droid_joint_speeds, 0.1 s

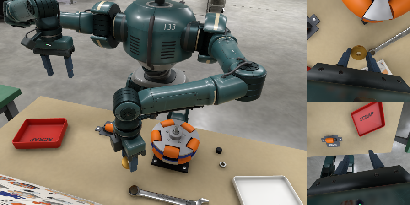R joints 107 68 -82 128 -70 105 -127, 327 -262 1020, 0 -1 -100, 17 -99 1, 58. L joints 92 17 -97 83 -87 84 19, 492 37 872, -1 0 -100, 73 69 -1, 46. Torso joints 327. Base. Camera 837 174 1369, -78 -17 -61, -25 97 5

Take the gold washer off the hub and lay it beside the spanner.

[0.00, 0.00, 0.00, 0.01, 0.00, 0.00, 0.01, 0.47, -0.25, -0.07, -0.11, -0.13, -0.19, -0.26, -0.47, 0.69, 0.003, 0.000, 0.000, 0.00]
